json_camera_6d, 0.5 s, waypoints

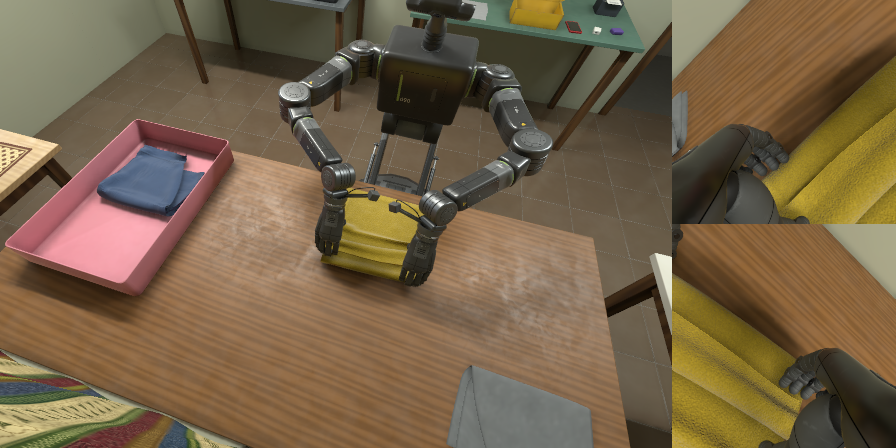R 2 50 987, 4 40 92, -25 89 -37, 60, tips 15 9 124, 21 84 126, 4 84 125, -12 85 121, -28 87 109. L 209 123 937, 5 40 92, 35 -87 36, 60, tips 15 -9 124, 21 -84 126, 4 -84 126, -13 -85 121, -27 -87 110. Base. Camera 870, 2 -57 -82
{"right": {"position": [0.002, 0.050, 0.987], "rotation": [0.968, 0.214, -0.135, -0.249, 0.893, -0.375], "gripper": 0.060, "thumb": [0.015, 0.009, 0.124], "index": [0.021, 0.084, 0.126], "middle": [0.004, 0.084, 0.125], "ring": [-0.012, 0.085, 0.121], "little": [-0.028, 0.087, 0.109]}, "left": {"position": [0.209, 0.123, 0.937], "rotation": [-0.935, -0.303, 0.181, 0.350, -0.867, 0.356], "gripper": 0.060, "thumb": [0.015, -0.009, 0.124], "index": [0.021, -0.084, 0.126], "middle": [0.004, -0.084, 0.126], "ring": [-0.013, -0.085, 0.121], "little": [-0.027, -0.087, 0.110]}, "base": [0.000, 0.000, 0.000]}

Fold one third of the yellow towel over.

{"right": {"position": [0.005, 0.051, 0.982], "rotation": [0.967, 0.212, -0.139, -0.243, 0.933, -0.265], "gripper": 0.060, "thumb": [0.015, 0.009, 0.124], "index": [0.021, 0.084, 0.125], "middle": [0.004, 0.084, 0.125], "ring": [-0.012, 0.084, 0.122], "little": [-0.028, 0.087, 0.109]}, "left": {"position": [0.213, 0.106, 0.938], "rotation": [-0.936, -0.306, 0.174, 0.342, -0.908, 0.240], "gripper": 0.060, "thumb": [0.015, -0.008, 0.124], "index": [0.021, -0.085, 0.125], "middle": [0.004, -0.084, 0.126], "ring": [-0.013, -0.085, 0.121], "little": [-0.027, -0.087, 0.110]}, "base": [0.000, 0.000, 0.000]}
